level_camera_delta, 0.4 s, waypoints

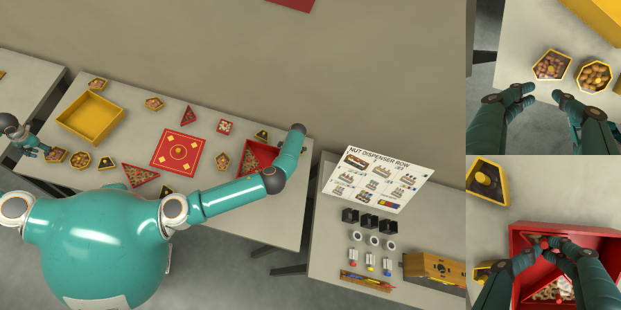R 393 1138 546, 0 100 -3, -10 -3 -99, 3, tips 0 -10 146, 12 14 147, -12 7 145. L -643 1102 482, 0 100 1, 100 0 2, 26, tips 0 22 146, 12 -21 146, -12 -20 146. Base. Camera 1208, 13 89 43, 99 -14 0

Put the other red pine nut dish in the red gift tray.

R503516500500500500497t500504498i500493497m500501500 L500500500500500500501t500501500i500500500m500500500 B500500500
